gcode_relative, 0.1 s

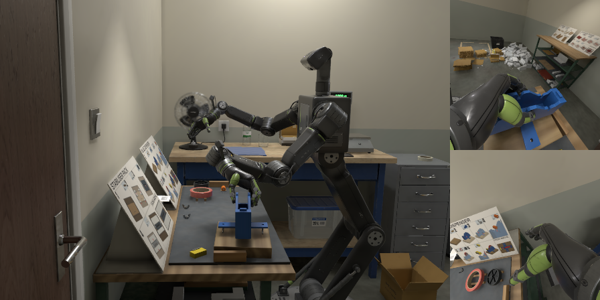R 585 -374 265, 13 79 -59, 92 -32 -22, 96, tips 15 -12 123, 21 106 124, 4 106 125, -13 107 122, -28 104 102. L 430 545 159, 9 74 -66, 99 -13 -2, 43, tips 16 -17 125, 21 -75 125, 4 -75 125, -12 -75 121, -27 -87 110. Base. Camera 571 1881 556, -6 -98 -17, -100 5 2

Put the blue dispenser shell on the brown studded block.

T2 G91 G1 X1.1 Y-0.1 Z-0.8 A0.0 B0.0 C0.0 S28.5
